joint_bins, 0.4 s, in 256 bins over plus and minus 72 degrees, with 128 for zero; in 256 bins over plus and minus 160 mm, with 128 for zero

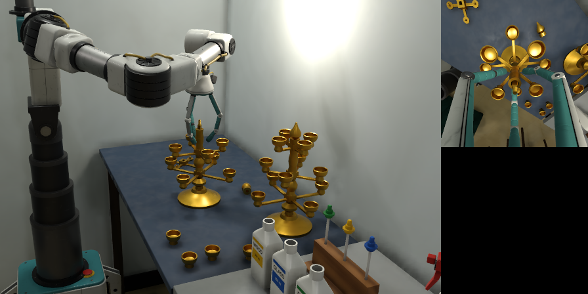R joints 74 63 -70 111 -96 96 -53, 445 -251 211, 0 0 -100, 17 -99 0, 42, tips 0 -27 200, 24 14 200, -23 14 200. Torso joints 371. Base. Camera -6 -1597 719, 34 87 -35, 93 -35 2

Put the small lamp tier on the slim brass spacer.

138 127 131 127 136 137 129 62 128 128 128 128 128 128 127 128 128 129 128 128 128
